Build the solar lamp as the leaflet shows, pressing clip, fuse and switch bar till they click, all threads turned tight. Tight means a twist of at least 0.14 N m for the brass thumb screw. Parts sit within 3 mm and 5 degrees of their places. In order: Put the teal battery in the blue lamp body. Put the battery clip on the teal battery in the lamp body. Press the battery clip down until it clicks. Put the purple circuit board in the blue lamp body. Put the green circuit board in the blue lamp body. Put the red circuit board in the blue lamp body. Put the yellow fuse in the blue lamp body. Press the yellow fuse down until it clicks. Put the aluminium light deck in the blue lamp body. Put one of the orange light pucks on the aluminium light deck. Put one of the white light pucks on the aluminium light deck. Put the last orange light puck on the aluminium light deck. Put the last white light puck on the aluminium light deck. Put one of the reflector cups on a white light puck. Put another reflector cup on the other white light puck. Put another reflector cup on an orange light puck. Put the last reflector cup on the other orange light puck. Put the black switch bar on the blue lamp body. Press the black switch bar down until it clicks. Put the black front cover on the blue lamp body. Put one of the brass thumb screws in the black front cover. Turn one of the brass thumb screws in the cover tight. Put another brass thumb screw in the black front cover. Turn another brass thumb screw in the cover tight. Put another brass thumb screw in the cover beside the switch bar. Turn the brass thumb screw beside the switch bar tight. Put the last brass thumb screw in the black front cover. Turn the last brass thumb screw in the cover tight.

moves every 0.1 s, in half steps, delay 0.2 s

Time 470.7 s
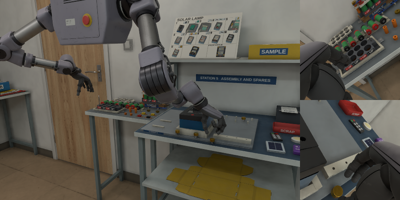C514 R569598491500600500600500502034t515523624i523572625m505571625r489540566l473538559e504526422 L398569601500600500451500413096t515512623i526395624m505394625r484394622l460398603e322500533

R500500500
R500504500
R500522500
R501540503
R499544502
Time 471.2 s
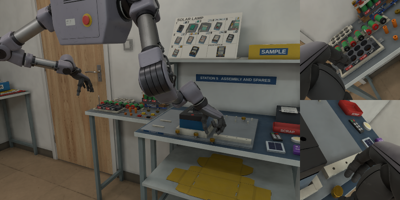C514 R569599491500600500600500502034t515523624i523572625m505571625r489540566l473538559e503527423 L398569601500600500451500413096t515512623i526395624m505394625r484394622l460398603e322500533

R499534502
R500520500
hold
hold
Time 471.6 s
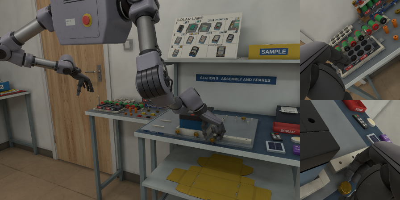C514 R569607491500600500600500502034t515523624i523572625m505571625r489540566l473538559e501530427 L398569601500600500451500413096t515512623i526395624m505394625r484394622l460398603e322500533

Rt500501500i500498500m500499500
Rt500504500i500495500m500496500
Ri499495500
Rt500504500i499494500m500496500
Rt500503500i499494500m500496500
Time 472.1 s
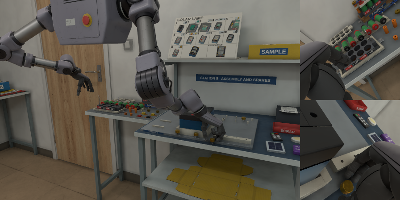C514 R569607491500600500600500502028t515525624i522568626m505568625r489540566l473538559e501530427 L398569601500600500451500413096t515512623i526395624m505394625r484394622l460398603e322500533

Rt500503500i499494499m500496500
Rt500503500i499494499m500496500
Rt500503500i500495500m500496500
Rt500499500i500501500m500496500
